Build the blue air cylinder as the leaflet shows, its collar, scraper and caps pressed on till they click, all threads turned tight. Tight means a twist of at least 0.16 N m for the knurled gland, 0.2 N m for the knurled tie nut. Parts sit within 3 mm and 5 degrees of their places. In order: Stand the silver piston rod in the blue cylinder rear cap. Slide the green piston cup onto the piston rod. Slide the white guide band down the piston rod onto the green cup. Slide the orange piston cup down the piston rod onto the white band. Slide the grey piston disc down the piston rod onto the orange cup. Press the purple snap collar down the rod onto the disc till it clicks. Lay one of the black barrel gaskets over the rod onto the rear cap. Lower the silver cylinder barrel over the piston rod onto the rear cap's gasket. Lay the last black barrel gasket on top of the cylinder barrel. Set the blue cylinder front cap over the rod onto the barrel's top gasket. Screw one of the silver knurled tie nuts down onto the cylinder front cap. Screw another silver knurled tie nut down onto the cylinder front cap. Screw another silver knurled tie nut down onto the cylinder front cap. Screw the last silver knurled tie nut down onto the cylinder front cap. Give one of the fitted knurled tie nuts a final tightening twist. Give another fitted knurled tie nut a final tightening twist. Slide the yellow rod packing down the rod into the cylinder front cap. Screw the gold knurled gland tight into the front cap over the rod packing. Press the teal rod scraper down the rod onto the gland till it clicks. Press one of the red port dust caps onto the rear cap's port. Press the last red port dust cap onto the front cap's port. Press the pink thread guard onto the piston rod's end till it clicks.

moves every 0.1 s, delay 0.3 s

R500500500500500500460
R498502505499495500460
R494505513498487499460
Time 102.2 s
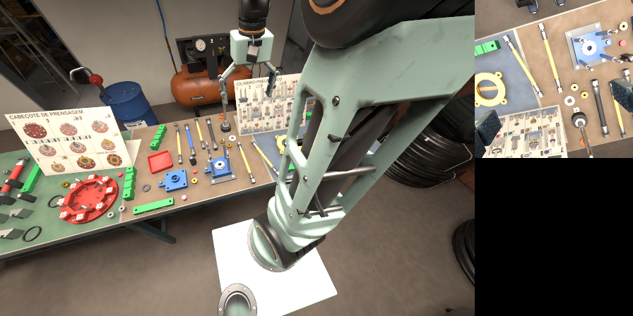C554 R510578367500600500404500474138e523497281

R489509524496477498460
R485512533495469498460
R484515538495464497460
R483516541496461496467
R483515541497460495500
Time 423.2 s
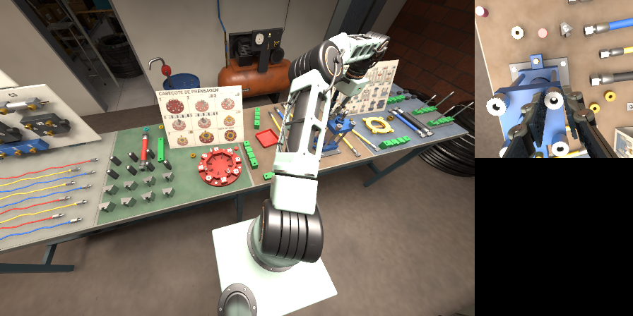C554 R613622403501600500481500598024e546547346

R501499500500560500500
R501499500500560500500
R501499500500559500500e495508503
R501499500500560499500
R500500500500482500500
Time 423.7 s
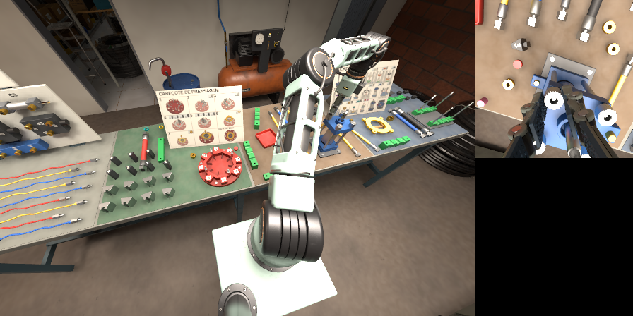C554 R613622403500600500580500561024e544551348

hold
hold
hold
hold
R500500500500515500500
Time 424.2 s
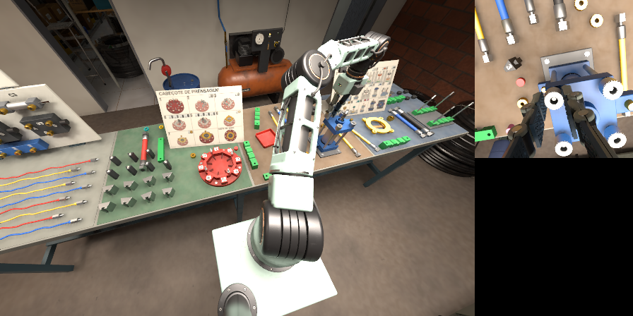C554 R613622403500600501589500545024e544551349

R500500500500529500500
R500500500500532500500
R500500500500529500500
R500500500500524500500
R500500499500518500500
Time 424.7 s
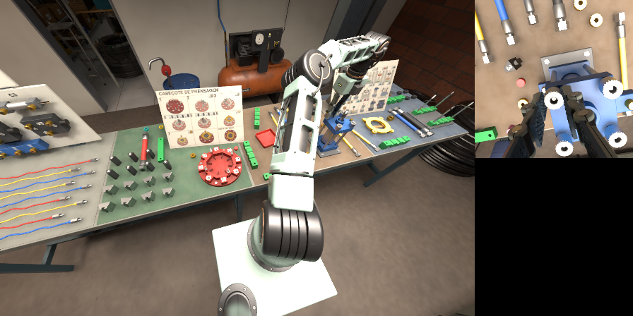C554 R613622403500600501597500523024e544551349

R500500500500513500500
R500500500500510500500
hold
hold
R500500500500502500510
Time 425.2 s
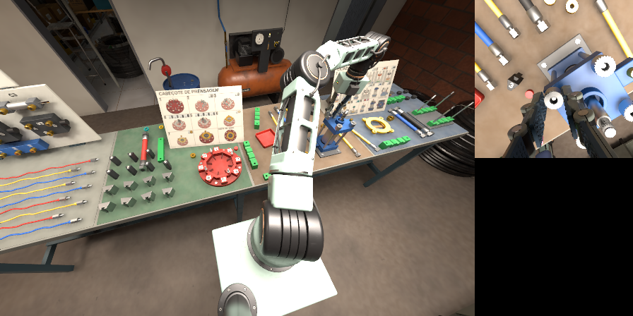C554 R613622403500600501599500489024e543552349

R500500500500502500506
hold
hold
hold
hold
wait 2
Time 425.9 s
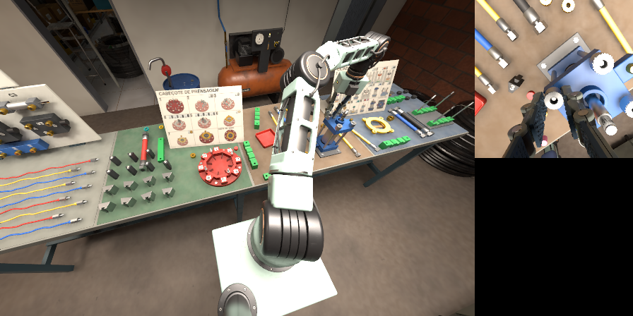C554 R613622403500600501599500486028e543552349

R500489500e502500501
R500477500
R501465500500500500500
R501459498500498500504
R503464491500486500500
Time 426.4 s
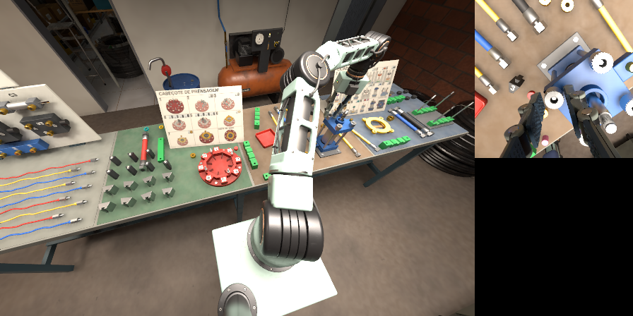C554 R613619403500600501599500485030e543551349

R504475483500473501500
R506487477499465501500
R507496474499462500500e493486493
R507499474500461500500e492486493
R507502475500461500500
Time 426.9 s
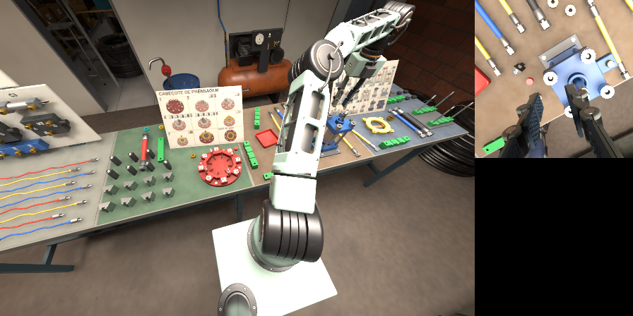C554 R614602398500600501599500512034e546542344

R505516481499471500500
R502530489499483500500
R501534496500492500500
R500530498
R500525499
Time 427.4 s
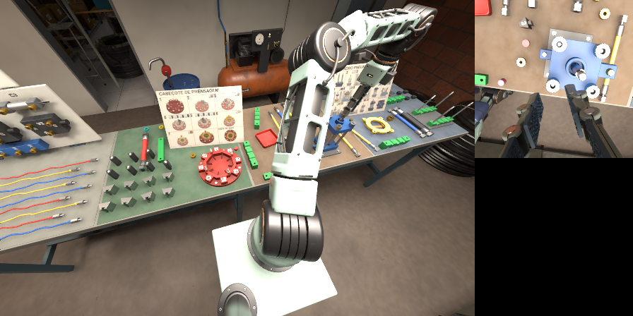C554 R618606386500600500573500568034e542537342

R499521500
R499515501
R500511500e497507505
R500506500e497506504
Re498502501
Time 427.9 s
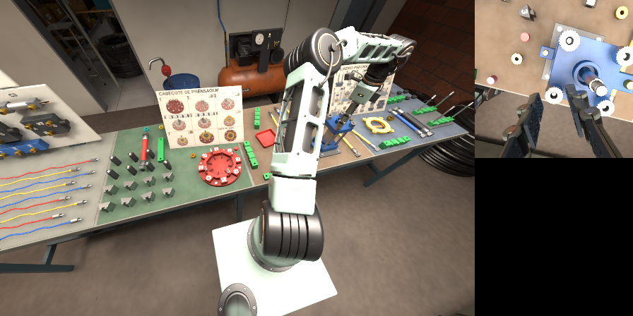C554 R618620385500600500570500572034e541540344

hold
hold
R500500500500500500480
hold
hold
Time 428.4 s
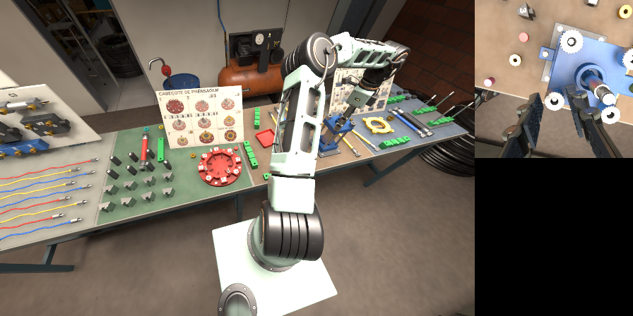C554 R618622385500600500570500572034e541542345

hold
hold
hold
R500499500499502500500
R500499500499513500500
